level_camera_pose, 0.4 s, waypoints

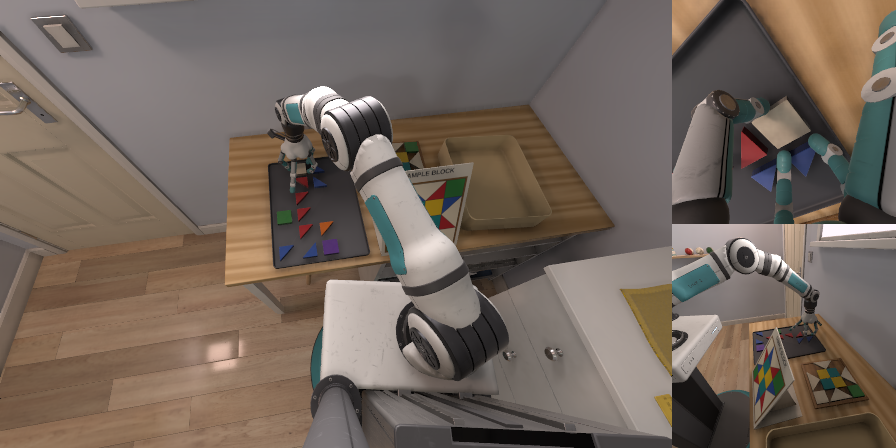R -132 790 647, 0 100 0, 99 0 16, 60, tips 0 -38 147, 113 -37 129, 22 31 147, -22 31 146, -112 -36 130. Base. Camera 818, 0 89 46, 100 0 0
R467698412500600500599500516060t500500500i500500500m500500500r500500500l500500500 B500500500

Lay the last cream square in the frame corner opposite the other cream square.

R467699412500600500599500516049t500506500m497496500r503496500l498500498
